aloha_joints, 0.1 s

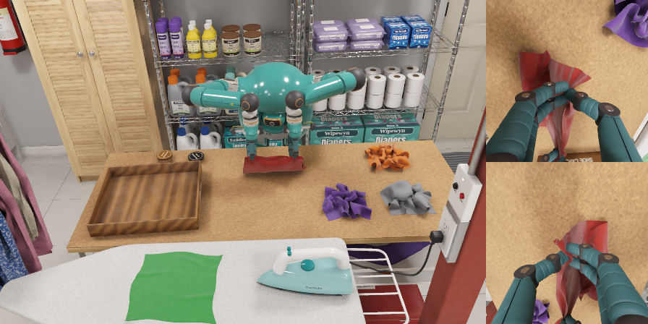R joints 137 57 -82 88 106 -95 -123, 560 -105 119, 9 -1 -100, -99 -8 -9, 0, tips 0 -5 142, 12 7 145, -12 7 145. L joints 148 51 -97 85 -64 86 66, 556 64 122, 9 0 -100, 99 9 9, 0, tips 0 5 142, 12 -6 144, -12 -6 145. Torso joints 333. Base. Camera 1967 -32 1102, -81 -6 -58, -4 100 -5
[2.586, 0.893, -1.700, 1.480, -1.124, 1.495, 1.153, 0.00, 0.000, 0.005, 0.142, 0.012, -0.006, 0.144, -0.012, -0.006, 0.145, 2.391, 0.994, -1.426, 1.533, 1.849, -1.650, -2.150, 0.00, 0.000, -0.005, 0.142, 0.012, 0.007, 0.145, -0.012, 0.007, 0.145, 0.333, 0.000, 0.000, 0.000]

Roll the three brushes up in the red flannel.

[2.622, 0.935, -1.692, 1.601, -1.143, 1.468, 1.238, 0.00, 0.000, -0.010, 0.133, 0.012, 0.007, 0.138, -0.012, 0.006, 0.138, 2.406, 1.043, -1.408, 1.649, 1.842, -1.642, -2.078, 0.00, 0.000, 0.010, 0.134, 0.012, -0.007, 0.139, -0.012, -0.007, 0.139, 0.333, 0.000, 0.000, 0.000]
